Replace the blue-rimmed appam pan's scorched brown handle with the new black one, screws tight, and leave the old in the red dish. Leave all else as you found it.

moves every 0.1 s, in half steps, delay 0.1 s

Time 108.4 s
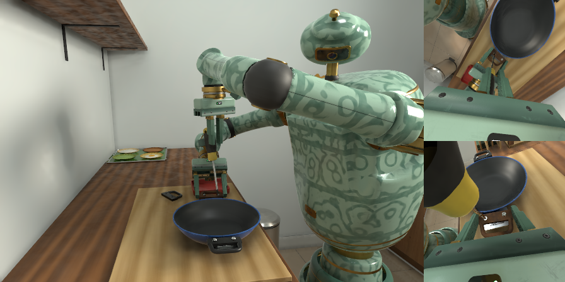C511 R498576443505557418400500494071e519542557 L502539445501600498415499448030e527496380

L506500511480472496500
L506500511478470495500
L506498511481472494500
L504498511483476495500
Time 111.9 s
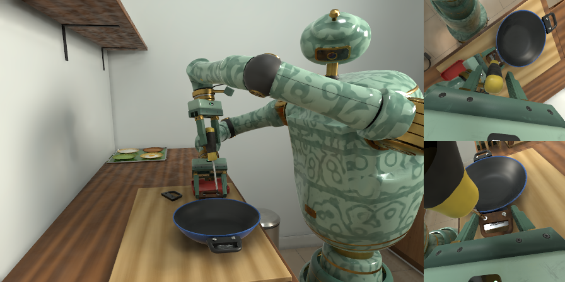C511 R498576444505557418400500494071e519542557 L498540454511596473437486424052e530491407

L500498500500500500460
L500500500502500501490
L500500500500500500490
L500498500500500500490
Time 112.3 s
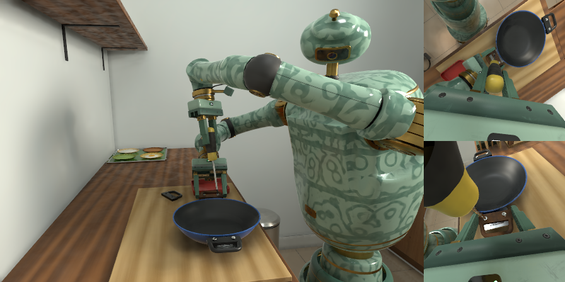C511 R498576444505557418400500494071e519542557 L498540454511596473437486424029e530491408

hold
hold
L502500501
hold
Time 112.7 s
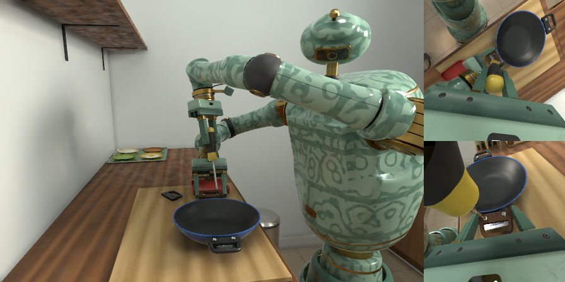C511 R498576444505557418400500494071e519542557 L498540454511596473437486424029e530491408

hold
L501496498502500501500
L502494496504500502500
L503492493506500502500
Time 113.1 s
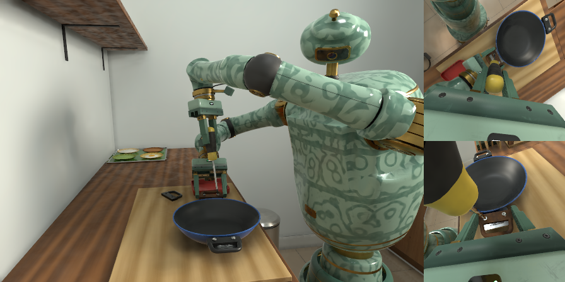C511 R498576444505557418400500494071e519542557 L498540454511596474437486423029e530491407

L504488491507502503500
L505484489512512503500
L506482485514524502500
L506482481515546500500
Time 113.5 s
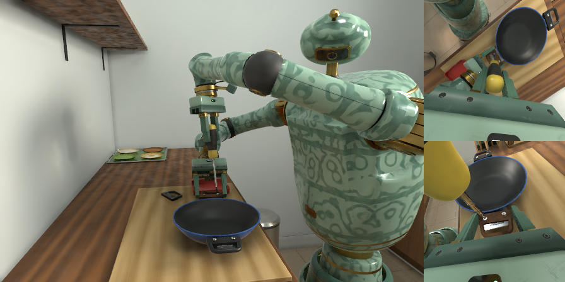C511 R498576444505557418400500494071e519542557 L499537452507598481432490427029e529490400

L507480479515566500500
R499500502 L507478479516578498500
R499496502 L507480479516580498500
R499492502 L509480480516578498500
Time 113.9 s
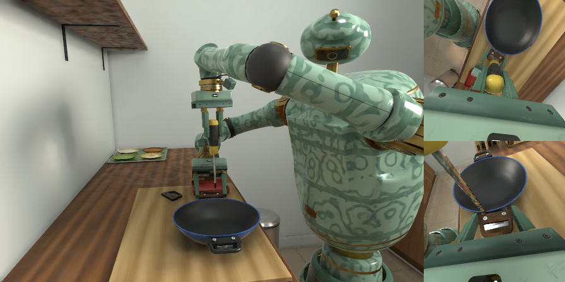C511 R498576444505557418400500494071e519542557 L501533447501599490405498469029e529488389

R500490500 L508482482514572497500
R500490500 L507486488512552498500
L506492492506532501500
R502496501 L502496494502516501500
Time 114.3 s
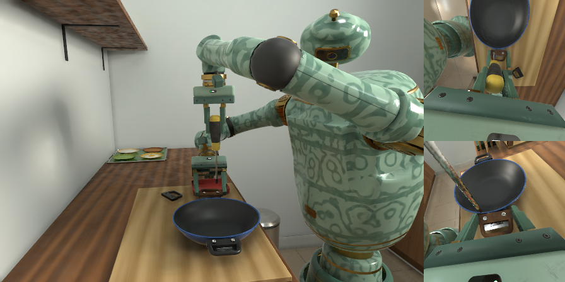C511 R498575444504557418400500495071e518542557 L502530444500600499401500515029e530487380

hold
L502498501
hold
hold
R501496503 L504500491501500503500
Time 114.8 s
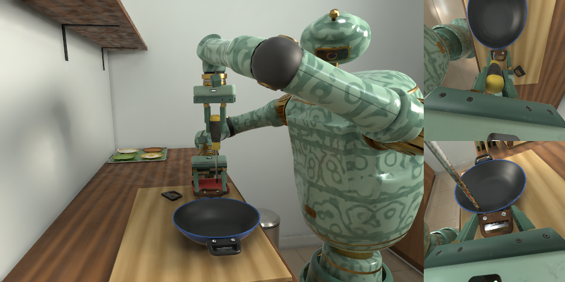C511 R498574444504557418400500494071e518541557 L502530444500600499402500520029e531487379

R500494509 L506500476
R501494529 L511498455501500507500e507510449
R500494550 L514498437500500509500
R501498572500496500500 L518500423500500511500
